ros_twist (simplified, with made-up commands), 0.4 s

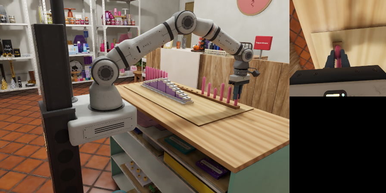R 723 -201 74, 0 0 -100, -100 1 0, 15. Base. Camera -245 -820 409, 50 81 -31, 85 -52 1

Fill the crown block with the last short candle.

twist: {linear: {x: -0.012, y: 0.029, z: 0.205}, angular: {x: 0.00, y: 0.00, z: -0.08}}
gripper: {position: 0.009}
cmd_vel: {linear: {x: 0.000, y: 0.000}, angular: {z: 0.000}}
